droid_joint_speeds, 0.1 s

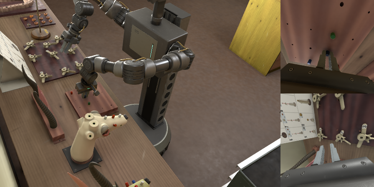R joints 134 43 -123 140 -72 -11 91, 479 -314 175, 50 -9 -86, -86 -1 -50, 20. L joints 101 2 -108 86 -59 16 76, 523 -37 42, -4 -24 -97, 98 -19 0, 11. Torso joints 648. Base. Camera 1165 901 1162, -56 -46 -68, -72 68 13

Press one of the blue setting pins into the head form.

[0.00, 0.00, 0.00, 0.00, 0.00, 0.00, 0.00, 0.82, 0.00, 0.00, 0.00, 0.00, 0.00, 0.00, 0.00, 1.00, 0.000, 0.000, 0.000, 0.00]
